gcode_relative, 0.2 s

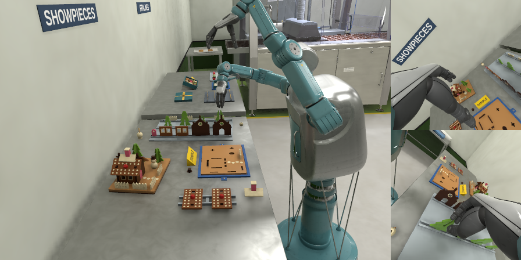R 498 -313 144, 0 2 -100, 34 94 2, 15, tips 15 32 125, 21 62 126, 4 61 126. L 495 9 525, 6 0 -100, -100 0 -6, 96, tips 15 12 123, 21 -106 124, 4 -106 125. Base. Camera 531 1386 711, 7 -92 -39, -100 -5 -6

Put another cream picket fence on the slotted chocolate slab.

T1 G91 G1 X8.1 Y-43.6 Z-6.6 A-0.1 B0.2 C7.8 S14.8
